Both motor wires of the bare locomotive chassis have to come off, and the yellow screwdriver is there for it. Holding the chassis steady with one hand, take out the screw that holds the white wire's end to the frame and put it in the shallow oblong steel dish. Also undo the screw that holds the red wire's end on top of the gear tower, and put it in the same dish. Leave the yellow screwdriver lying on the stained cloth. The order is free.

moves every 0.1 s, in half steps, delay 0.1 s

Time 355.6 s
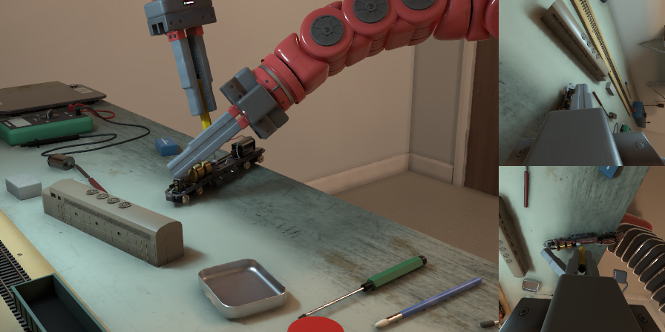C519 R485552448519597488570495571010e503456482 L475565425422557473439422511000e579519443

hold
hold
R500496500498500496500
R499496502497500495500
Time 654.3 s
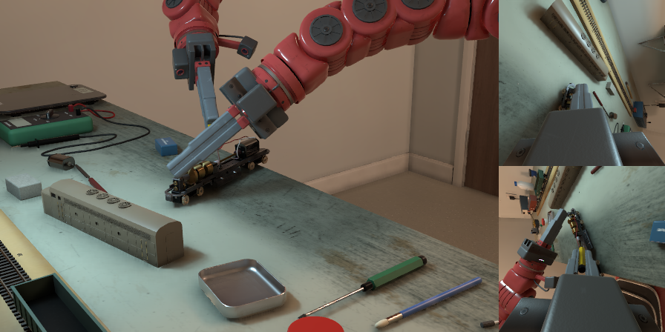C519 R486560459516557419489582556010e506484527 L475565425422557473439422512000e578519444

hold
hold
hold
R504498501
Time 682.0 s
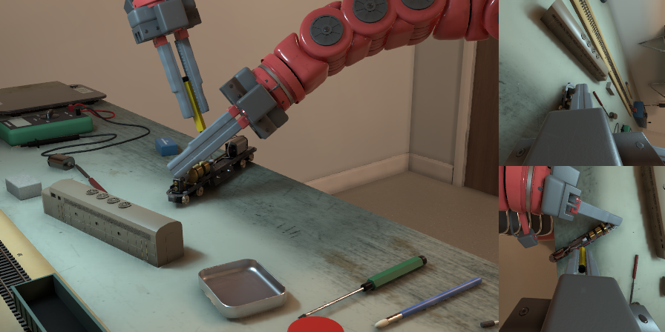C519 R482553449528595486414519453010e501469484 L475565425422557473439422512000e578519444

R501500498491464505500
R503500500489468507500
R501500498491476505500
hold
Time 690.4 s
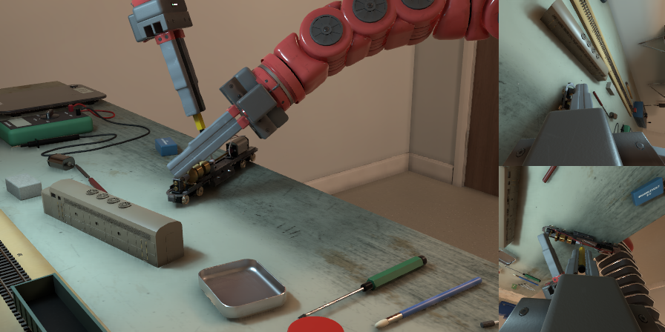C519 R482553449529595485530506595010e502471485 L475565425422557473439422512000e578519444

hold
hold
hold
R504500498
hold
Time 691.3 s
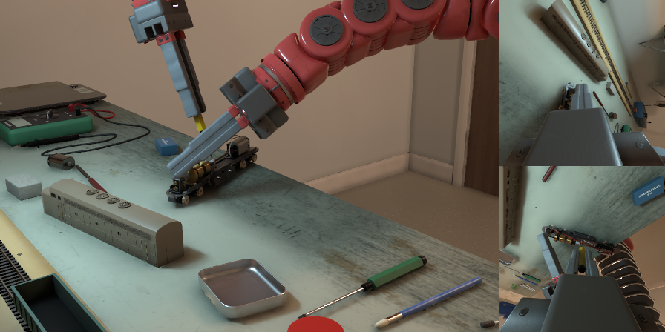C519 R482553448529595485530506595010e502471484 L475565425422557473439422512000e578519444

R504500501
hold
R506502499
hold
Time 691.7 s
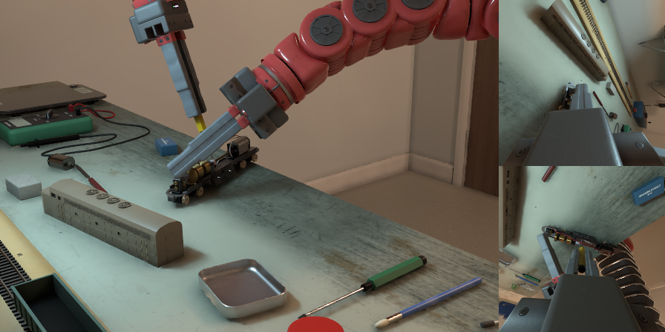C519 R482553449529595485530506595010e502471485 L475565425422557473439422512000e578519444

hold
hold
hold
hold
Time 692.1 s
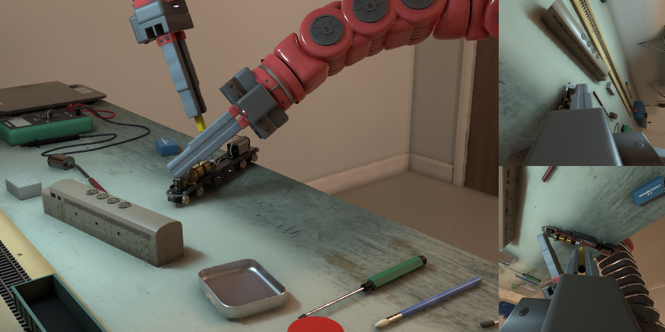C519 R482553449529595485530506595010e502472485 L475565425422557473439422512000e578519444

hold
hold
R503500500497490500500
R503500500493478502500
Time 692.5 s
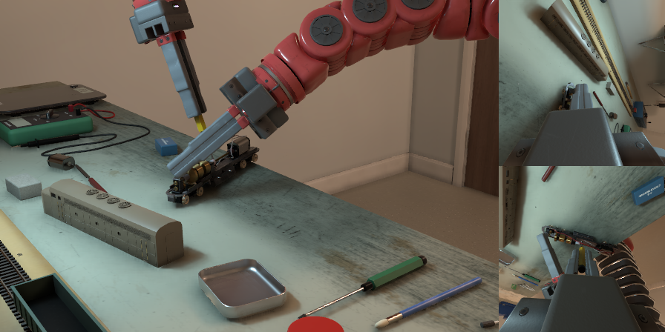C519 R482553449529595485530506595010e502472484 L475565425422557473439422512000e578519444

R503500500492470504500
R504500498491466505500
R504500498489464507500
R504500498489464507500
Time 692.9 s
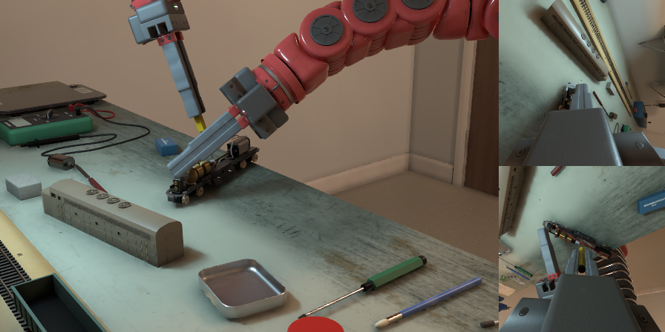C519 R482553449529595486514511598010e501471484 L475565425422557473439422512000e578519444

R506500499489464507500
R504500498491466505500
R504500501492476504500
hold
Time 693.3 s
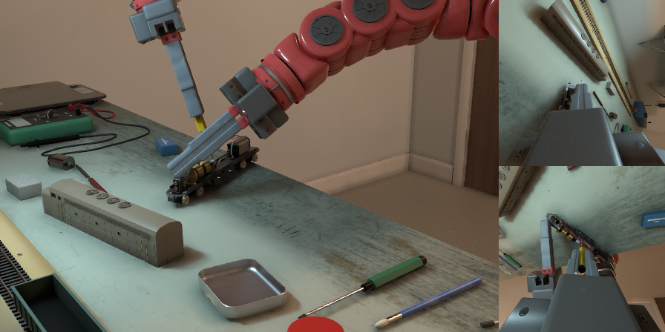C519 R482553448529595486494517598010e501470484 L475565425422557473439422512000e578519444

hold
R502500501500498500500
hold
R503500500
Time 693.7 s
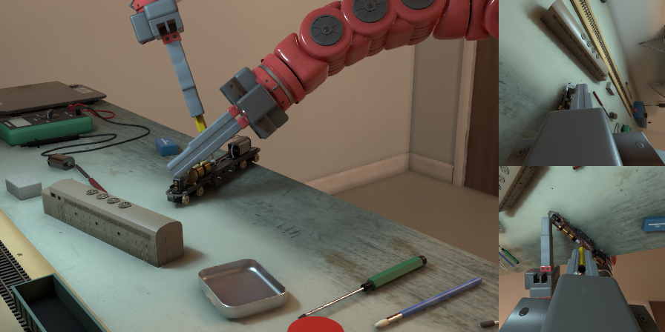C519 R482553449529595485491518598010e501471485 L475565425422557473439422512000e578519444

R503500500
hold
hold
hold
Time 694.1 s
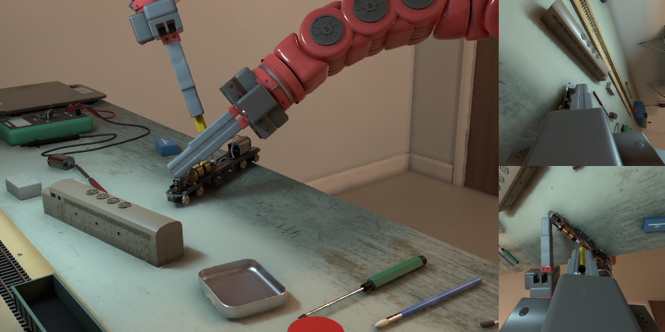C519 R482553449529594485491518598010e501471484 L475565425422557473439422512000e578519444

hold
hold
R504500501495486503500
R504500501491470505500
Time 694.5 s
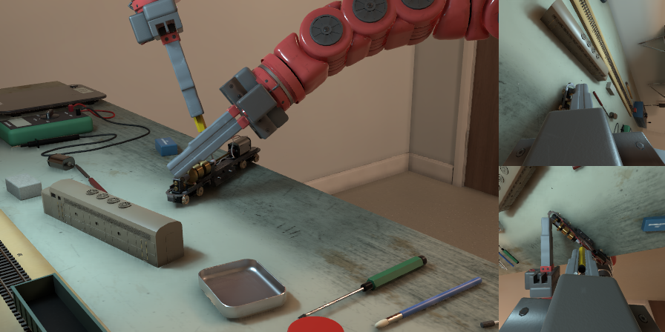C519 R482553448529594485490518598010e501471484 L475565425422557473439422512000e578519444

R504500501488458509500
R503500500487454507500
R503500500487454507500
R503500500488456506500
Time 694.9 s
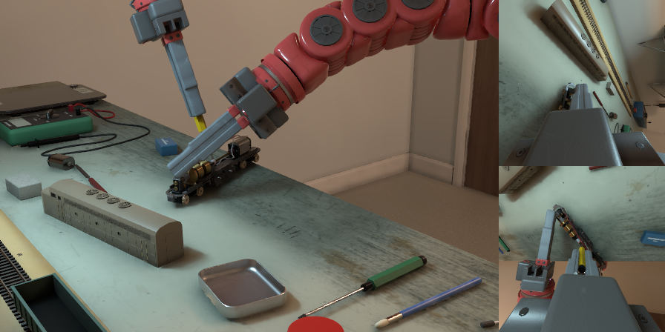C519 R482553449529595485469524592010e501470485 L475565425422557473439422512000e578519444

R503500500491468505500
hold
R503500500499492502500
hold
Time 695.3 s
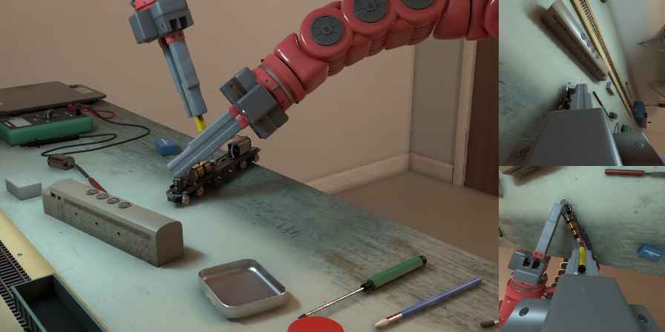C519 R482553449529595485453527584010e501470485 L475565425422557473439422512000e578519444

hold
hold
hold
hold
R503500500496488502500
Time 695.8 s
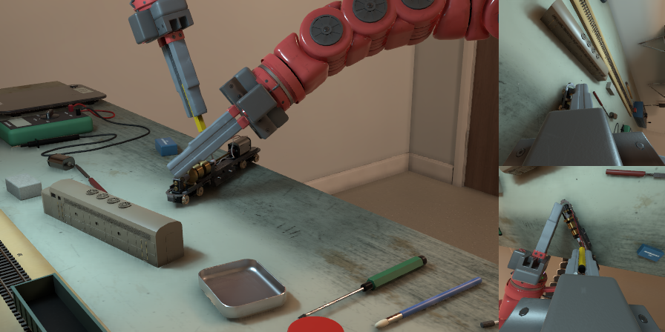C519 R482553449529595486453527584010e501470484 L475565425422557473439422512000e578519444

R503500500492476504500
R506500499489466507500
R504500498489462507500
R504500498489460507500
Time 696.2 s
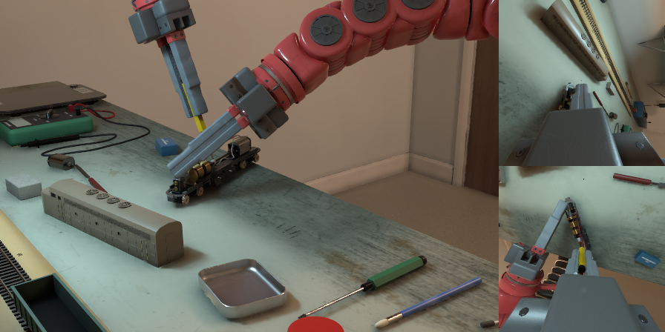C519 R482553449529595485442529576010e501470485 L475565425422557473439422512000e578519444

R503500500488462506500
R504500498492472504500
hold
hold
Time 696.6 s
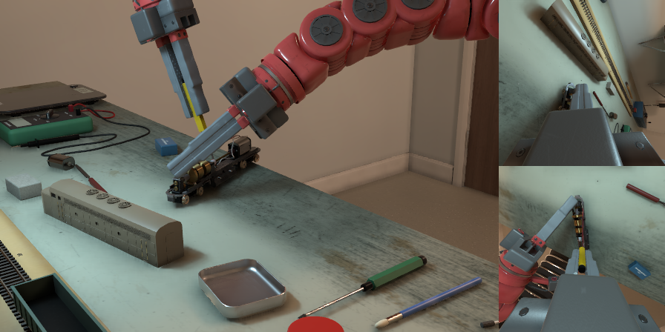C519 R482553449529595486428531562010e501470485 L475565425422557473439422512000e578519444

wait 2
R503500500
R503500500499496502500
R503500500495484503500
R503500500492472504500
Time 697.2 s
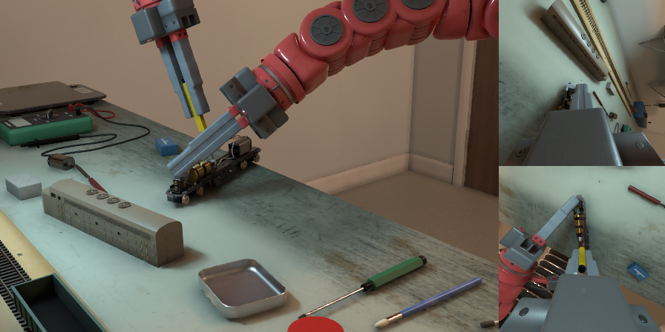C519 R482553449529595486426532560010e501470485 L475565425422557473439422512000e578519444

R501502498489464504500
R503502500488462506500
R504500498489462507500
R504500498489466507500
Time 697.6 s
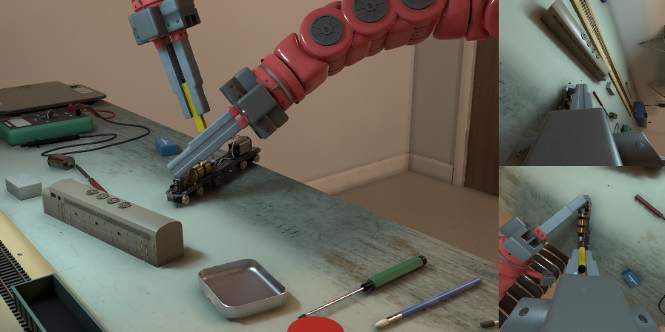C519 R482553449530594485417533545010e501470484 L475565425422557473439422512000e578519444

R504500498493476505500
hold
hold
hold
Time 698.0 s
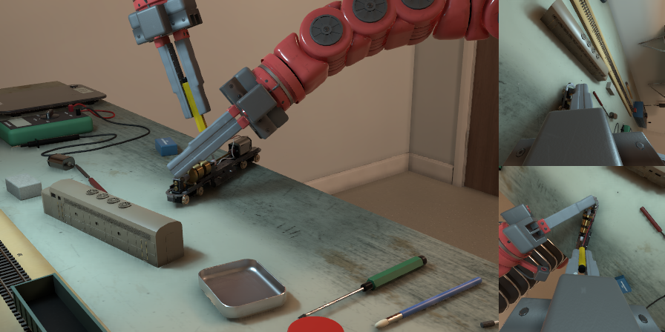C519 R482553449529595486410532531010e501469485 L475565425422557473439422512000e578519444

hold
R504500498496488502500
R504500498492476504500
R503502500489466504500
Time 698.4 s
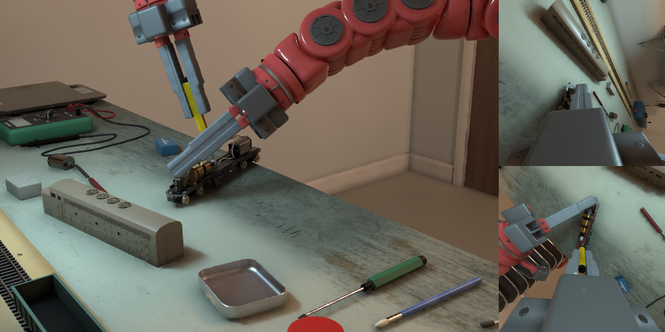C519 R482553449529595486410532529010e501469485 L475565425422557473439422512000e578519444

R501502498488462506500
R501502498488460506500
R502500497489462507500
R501500498491472505500
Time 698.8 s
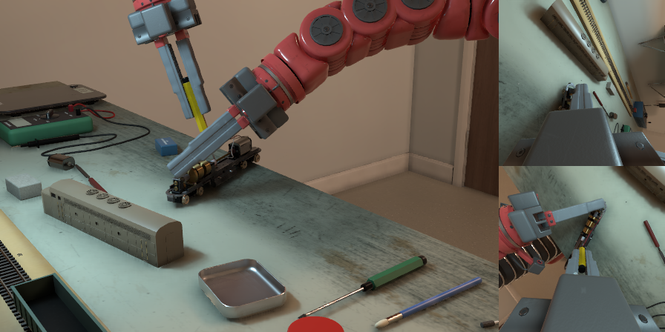C519 R483553449529594486405531509010e501470485 L475565425422557473439422512000e578519444

hold
hold
hold
hold
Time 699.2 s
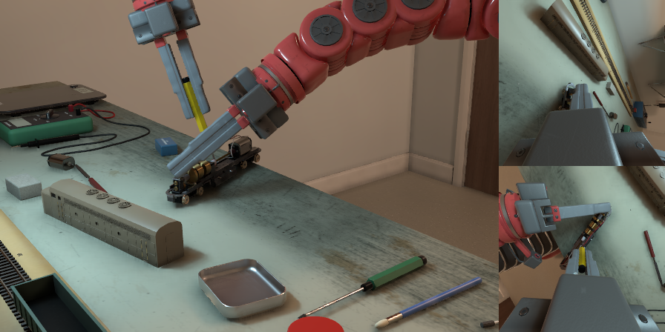C519 R483553449530594485404529496010e501470485 L475565425422557473439422512000e578519444

hold
hold
R502500497498488503500
R502500497493476505500
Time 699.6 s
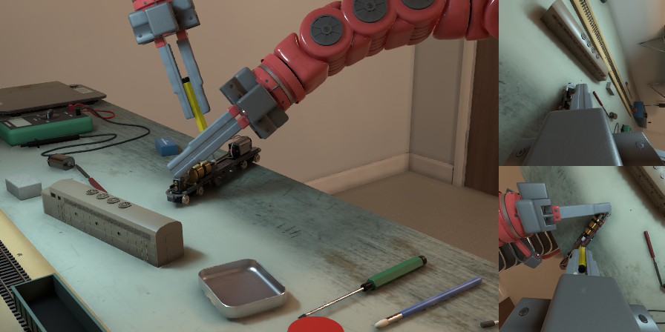C519 R483553449530594485404529496010e501470485 L475565425422557473439422512000e578519444

R502500497489466507500
R503500500487462507500
R503500500487462507500
R501500498488464506500
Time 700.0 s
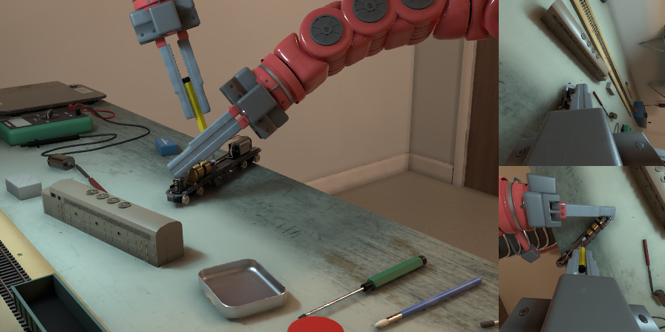C519 R483553449529595486406525477010e501470485 L475565425422557473439422512000e578519444

R502500497492474504500
R502500497495484503500
hold
hold
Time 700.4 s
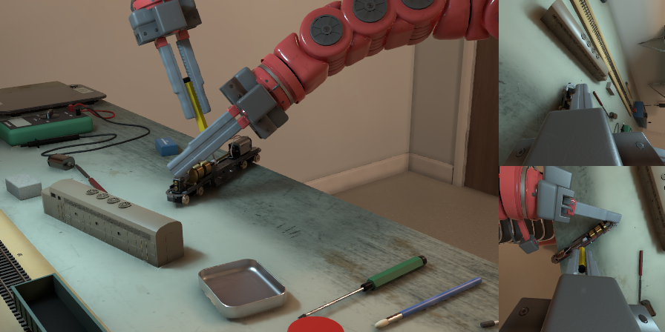C519 R483553449529595486410523464010e501470484 L475565425422557473439422512000e578519444

hold
R502500497496488502500
R501500498492476504500
R502500497489466507500
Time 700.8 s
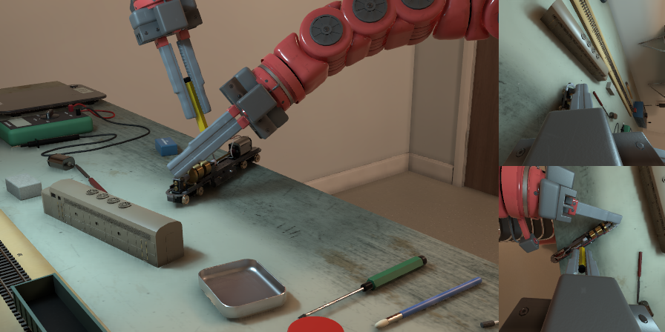C519 R483553449529595486410522461010e501470485 L475565425422557473439422512000e578519444

R500500497488462506500
R501500498487462507500
R501500498488464506500
R501500498491474505500
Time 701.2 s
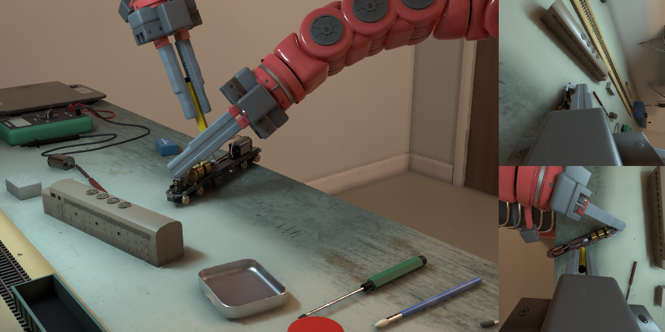C519 R483553449530594486419517443010e500470484 L475565425422557473439422512000e578519444

hold
R501498496498494503500
hold
hold
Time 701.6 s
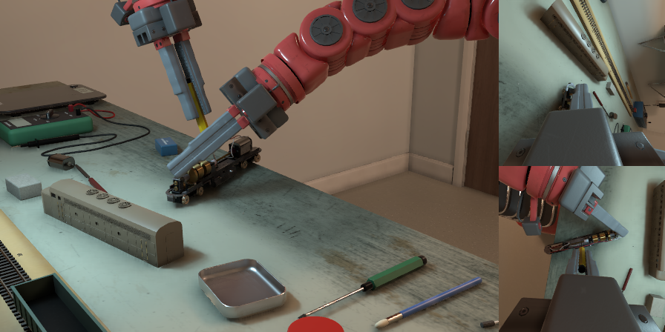C519 R483554449530594486426514434010e500470484 L475565425422557473439422512000e578519444

R501498498
hold
hold
hold
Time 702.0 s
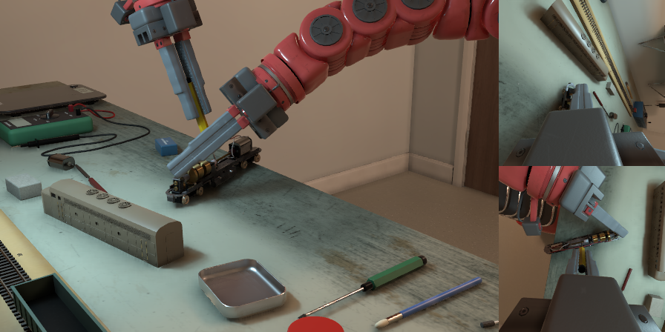C519 R483554449530595486427513433010e501470484 L475565425422557473439422512000e578519444

hold
R501496498
R501494498
hold
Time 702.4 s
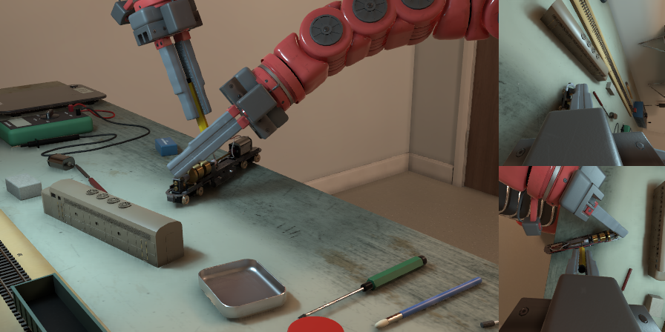C519 R483554449529595486427513433010e501470484 L475565425422557473439422512000e578519444

R500492500
R500490500
R499488502 L503500500
R499490502
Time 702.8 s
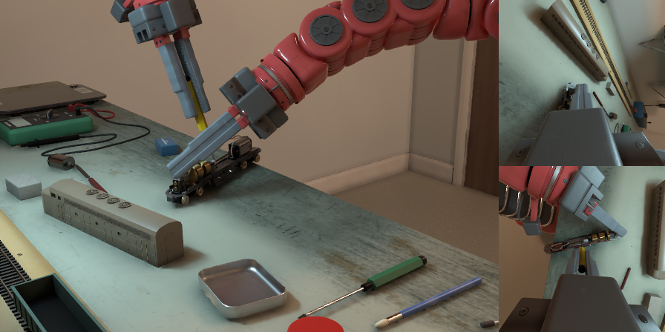C519 R482553448529595486426512434010e501469485 L475565425422557473439422512000e578519444

hold
hold
hold
R503498500512536494500
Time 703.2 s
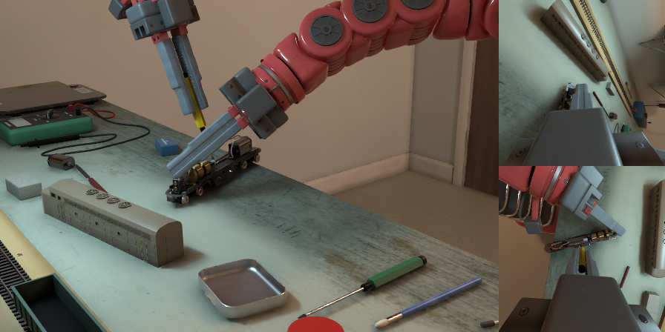C519 R482552449529595485426512434010e501469485 L475565425422557473439422512000e578519444

R504498501523574490500
R503498500532604485500
R503496500536616483500
R504496501535620482500
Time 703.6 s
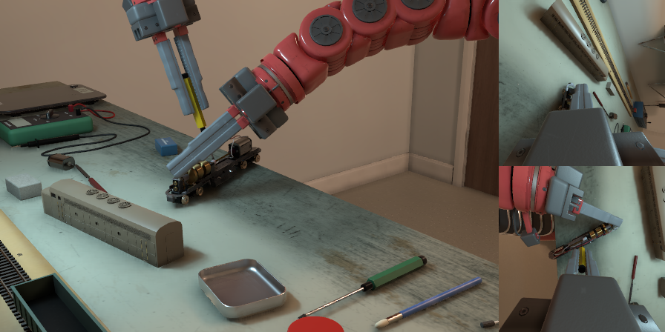C519 R482552449529595486408523469010e501469485 L475565425422557473439422512000e578519444

R506496499536620483500
R506498499536620483500
R503498500538620481500
R501498498536620480500e502516494
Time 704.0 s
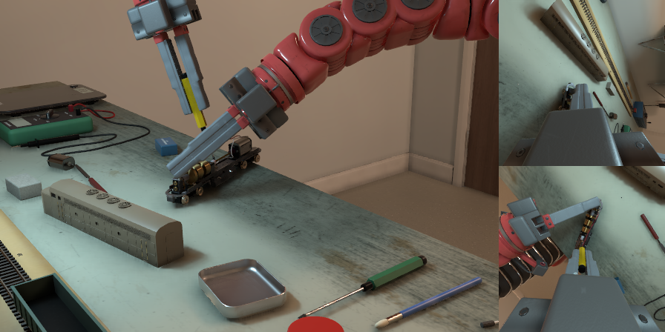C519 R482552449529595486410532530010e501469485 L475565425422557473439422512000e578519444

R501498498536620480500
R506496499536620483500
R506496502536620483500
R501496498536616483500e498498496
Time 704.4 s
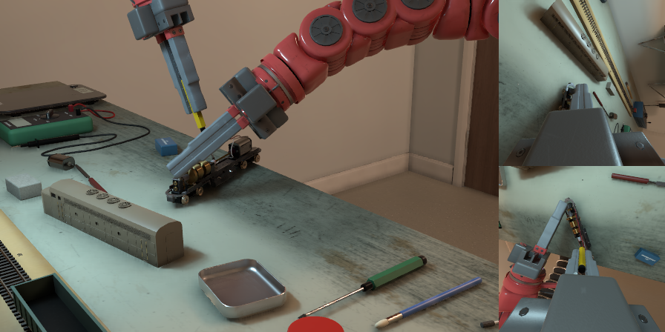C519 R482552449529595486453527584010e502471484 L475565425422557473439422512000e578519444

R501498498535614482500
R501498498535614482500e494494498
R503498500534614483500
hold
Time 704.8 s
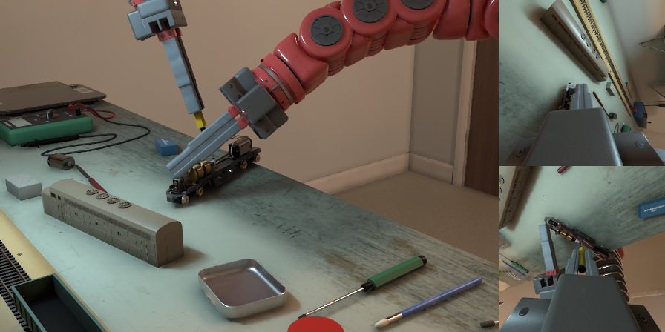C519 R482552449529595486517509598010e502471484 L475565425422557473439422512000e578519444

R503498500508528496500
R501500498499496502500
R499502494
R501504496
